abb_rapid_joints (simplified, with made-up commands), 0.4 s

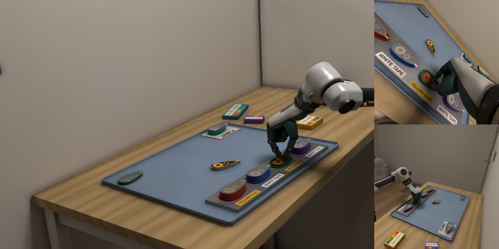R joints -7 9 110 -23 -83 59, 364 -355 40, -1 0 -100, 54 -84 -1, 0, tips 16 36 124, 16 57 125, 7 44 67, -10 41 59, -22 41 53. Torso joints 387. Base. Camera 1170 617 546, -45 -84 -31, -86 50 -8
MoveAbsJ [-7.0,9.0,110.3,-22.7,-83.4,59.1], v10, fine, tool0;
g_MoveTo 0.0;
Set_thumb [15.6,36.3,123.6];
Set_index [16.2,57.2,124.6];
Set_middle [6.6,44.2,66.9];
Set_ring [-9.6,41.5,58.8];
Set_little [-21.5,40.8,53.4];
Set_torso [387.0];
Set_base [0.0,0.0,0.0];

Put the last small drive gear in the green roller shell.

MoveAbsJ [-7.0,9.0,110.3,-22.7,-83.5,59.2], v10, fine, tool0;
g_MoveTo 2.9;
Set_thumb [15.6,33.0,123.9];
Set_index [16.1,60.6,124.9];
Set_middle [6.5,44.0,67.1];
Set_ring [-9.7,41.4,60.0];
Set_little [-21.1,40.5,53.6];
Set_base [-0.2,0.0,0.0];
